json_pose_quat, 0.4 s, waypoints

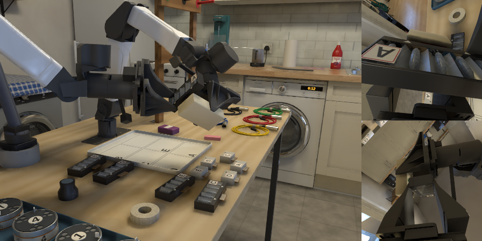R 396 132 184, 86 51 -4, -40 73 55, 41. L 484 126 165, 45 -69 -56, -73 9 -68, 56. Camera 738 -531 336, -41 87 -26, 90 43 2
{"right": {"position": [0.396, 0.132, 0.184], "rotation": [0.588, 0.020, 0.720, 0.369], "gripper": 0.041}, "left": {"position": [0.484, 0.126, 0.165], "rotation": [0.005, 0.489, -0.737, 0.467], "gripper": 0.056}}

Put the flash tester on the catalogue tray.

{"right": {"position": [0.399, 0.128, 0.181], "rotation": [0.587, 0.019, 0.719, 0.371], "gripper": 0.031}, "left": {"rotation": [0.006, 0.491, -0.736, 0.466], "gripper": 0.046}}
